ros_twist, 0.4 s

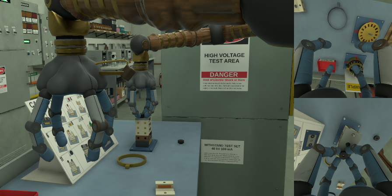R 714 -113 995, 0 0 -100, -99 12 0, 30, tips 0 -24 177, 25 -1 178, 0 25 178, -24 0 177. L 539 541 1079, 0 0 -100, -93 37 0, 99, tips 0 59 179, 60 0 179, 0 -59 179, -59 0 179. Camera 155 1022 1274, 42 -89 -17, -91 -42 -2

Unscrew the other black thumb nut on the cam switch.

right_twist: {linear: {x: -0.001, y: -0.001, z: 0.002}, angular: {x: 0.00, y: 0.00, z: -1.83}}
right_gripper: {position: 0.036}
right_thumb: {thumb_x: 0.000, thumb_y: -0.011, thumb_z: 0.003}
right_index: {index_x: 0.009, index_y: 0.002, index_z: 0.000}
right_middle: {middle_x: 0.001, middle_y: 0.003, middle_z: 0.002}
right_ring: {ring_x: -0.009, ring_y: 0.000, ring_z: 0.002}
left_twist: {linear: {x: 0.000, y: 0.000, z: 0.000}, angular: {x: 0.00, y: 0.00, z: 0.00}}
left_gripper: {position: 0.099}
left_thumb: {thumb_x: 0.000, thumb_y: 0.000, thumb_z: 0.000}
left_index: {index_x: 0.000, index_y: 0.000, index_z: 0.000}
left_middle: {middle_x: 0.000, middle_y: 0.000, middle_z: 0.000}
left_ring: {ring_x: 0.000, ring_y: 0.000, ring_z: 0.000}
